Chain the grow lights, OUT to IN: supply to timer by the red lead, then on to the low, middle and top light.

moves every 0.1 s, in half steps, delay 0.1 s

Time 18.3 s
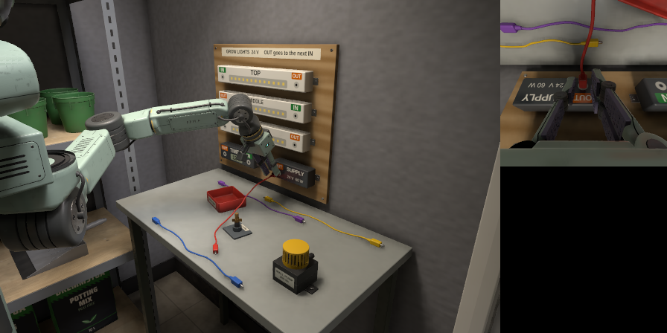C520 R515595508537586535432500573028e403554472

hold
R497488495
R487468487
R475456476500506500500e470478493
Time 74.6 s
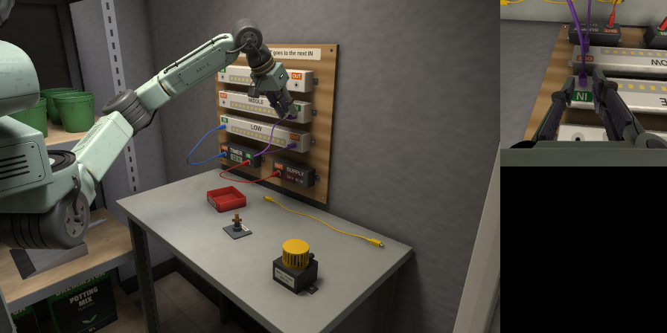C520 R526545496545582535431507572028e420540468

R484468486e488476493
R487462468500508500500
R505478445500520500500
R531508430498532501500
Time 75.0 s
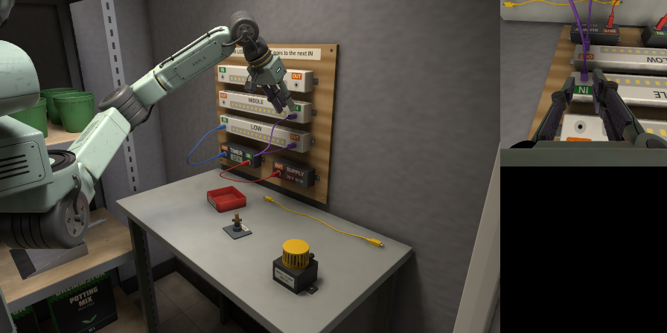C520 R523540493546582534433507574028e418537467

R554534425499542503500
R566552425499548503500e539536506
R568562428502548503500e538538504
R568566432504548502500e544542502
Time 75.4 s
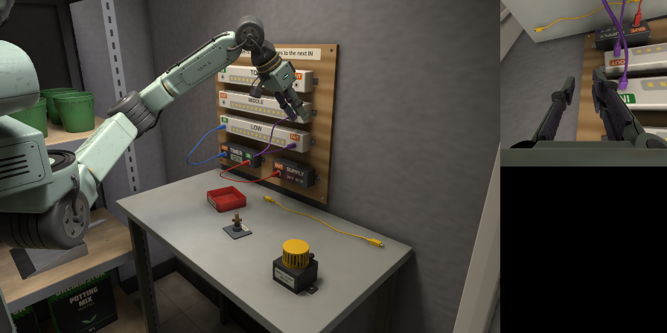C520 R533546477553583520456506590028e424542468

R568570435505548504500e549544499
R567572441507548503500e550542496
R565574442509548504500
R564576447509548503500
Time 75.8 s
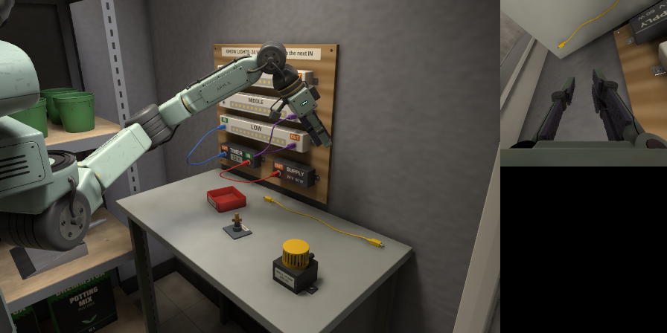C520 R548560463555584504490502600028e434551468

R565578449510548501500
R564584452512550500500
R564586455512550500500e555542479
R561588461509552499500e553542475
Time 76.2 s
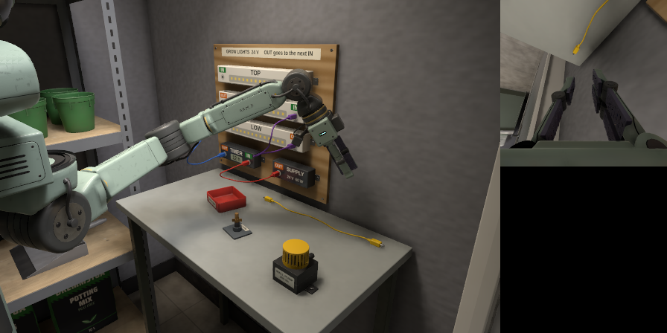C520 R561577453552585491526494596028e446560465

R555590472506552498500e555546472
R548592486502548499500e552546469
R537590495500540500500
R525582503500530500500
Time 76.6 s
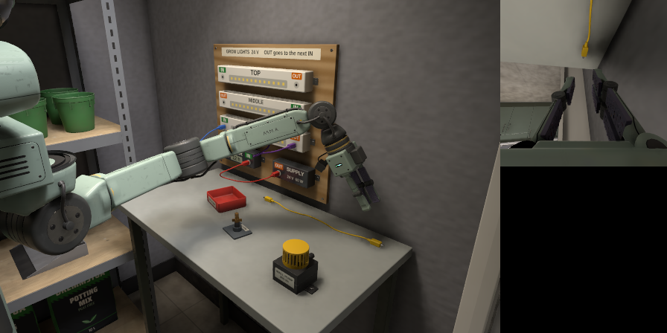C520 R573596446546585476559491580028e458570459

R514566503500516500500
R505542504
R501520502
hold
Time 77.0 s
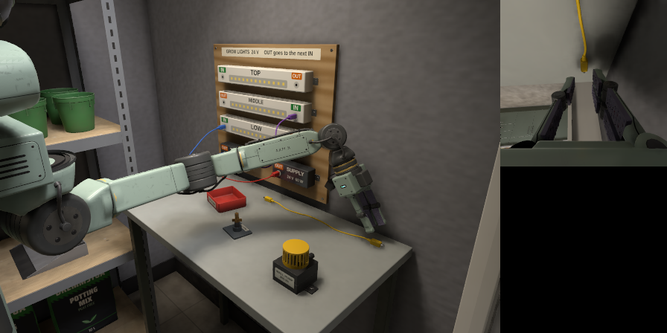C520 R577611447542585469570491571028e463577455

hold
hold
R502512503
R503526505497500499500
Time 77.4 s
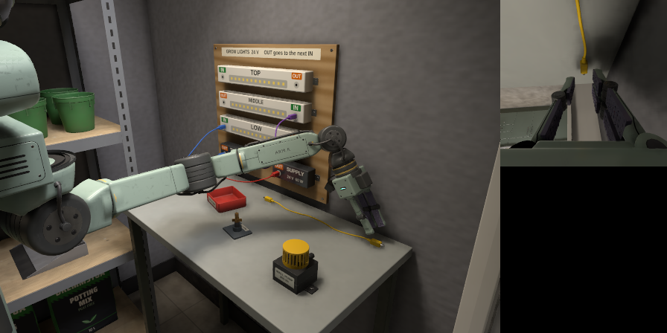C520 R577611447542585470570491571028e463577455

R502534503
R501532502
R501522502
R501516502
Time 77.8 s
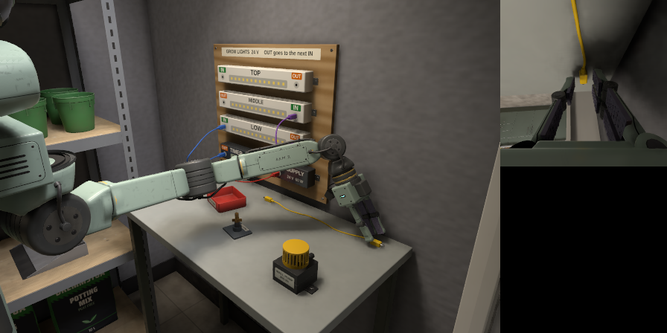C520 R577618447542585468570492571028e463580454

R501510502
R500504500
Re499492503
R500500500500500500472
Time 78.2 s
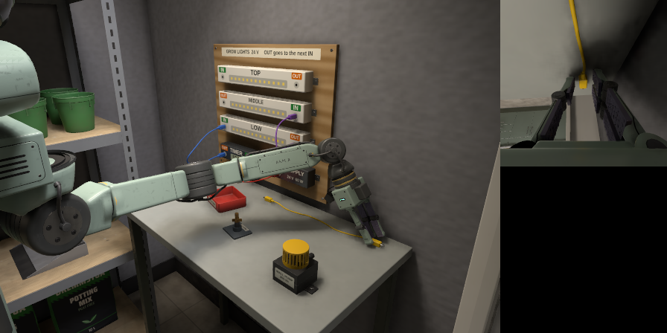C520 R578619448542585468570492571028e463582454

hold
hold
hold
hold
